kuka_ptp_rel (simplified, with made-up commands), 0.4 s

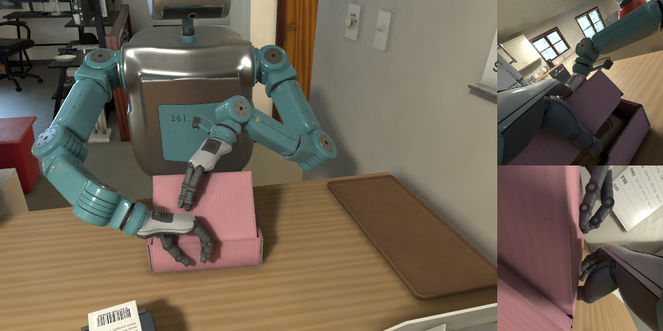R joints 75 19 -59 59 107 -61 -69, 617 -23 51, 8 35 -93, 3 94 35, 22, tips 15 28 124, 21 65 126, 4 65 125. L joints 59 20 -54 125 24 -83 52, 497 -16 122, 19 -28 -94, -88 37 -29, 91, tips 15 5 125, 22 -101 126, 4 -101 126. Torso joints 215. Base. Camera 1239 -19 593, -87 15 -47, 16 99 1

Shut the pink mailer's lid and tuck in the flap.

R: PTP_REL {A1 -0.01, A2 0.03, A3 -0.01, A4 0.08, A5 -0.02, A6 0.02, A7 0.05}
R: GRIP(21.3)
L: PTP_REL {A1 -2.43, A2 1.53, A3 -0.85, A4 2.98, A5 -5.17, A6 2.02, A7 1.19}
L: GRIP(70.0)
L: SET_thumb({thumb_x -0.5, thumb_y -5.0, thumb_z 0.4})
L: SET_index({index_x -0.7, index_y 5.2, index_z 1.8})
L: SET_middle({middle_x -0.1, middle_y 1.7, middle_z 0.0})
